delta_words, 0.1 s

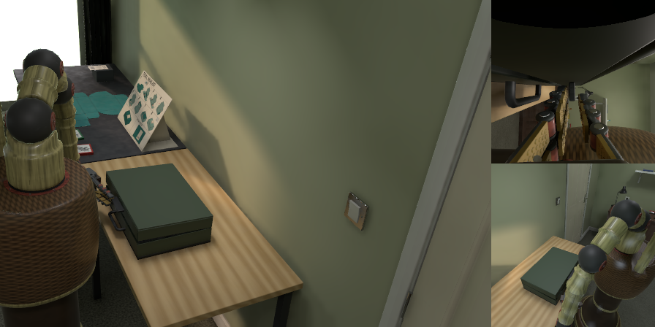R -407 1098 1625, 72 1 -69, 5 -100 3, 15. Base. Camera 1209, 5 48 87, 99 -10 0

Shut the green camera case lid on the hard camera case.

R down 9 near 1 tipaway 1 tipright 1 B500500500
